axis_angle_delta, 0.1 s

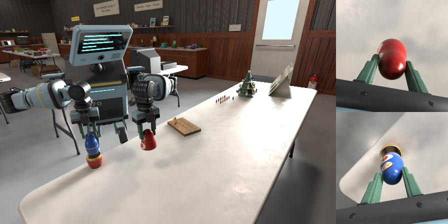R 525 -66 177, 0 0 -100, 0 100 0, 38. L 634 180 183, 0 0 -100, -30 95 0, 51. Base. Camera 1350 38 598, -87 29 -39, 33 94 -3

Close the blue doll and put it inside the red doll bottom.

right position: -0.2 0.1 -0.3; rotation: 0.77 0.59 -0.25 0.1; gripper: 2.8
left position: 0.0 0.0 0.0; gripper: 4.1
base: 0.0 0.0 0.0
